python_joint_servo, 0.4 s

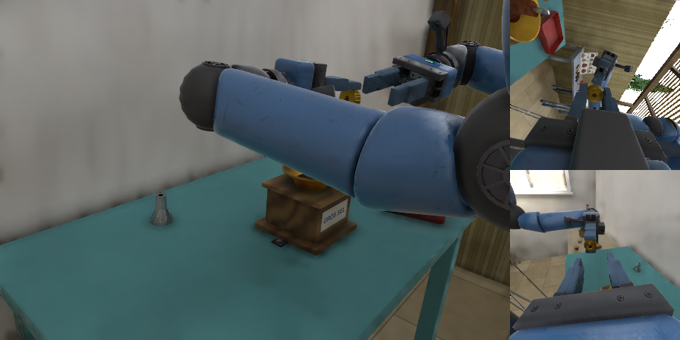R joints 9 -4 102 82 -99 86, 411 -45 287, 1 99 -16, 98 2 18, 44. L joints 10 -5 99 86 -100 3, 400 49 281, 0 -100 -8, 0 -8 100, 29. Torso joints 816. Base. Camera -11 501 391, 76 -55 -36, -57 -82 5
right.servo_j([0.149, -0.069, 1.779, 1.427, -1.730, 1.506])
right.gripper.move(0.044)
left.servo_j([0.173, -0.091, 1.727, 1.498, -1.744, 0.050])
left.gripper.move(0.029)
torso.move(0.816)
base.move(0.000, 0.000, 0.000)

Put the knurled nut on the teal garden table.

right.servo_j([0.090, -0.058, 1.867, 1.228, -1.682, 1.370])
left.servo_j([0.196, -0.079, 1.785, 1.207, -1.799, 0.055])
left.gripper.move(0.000)
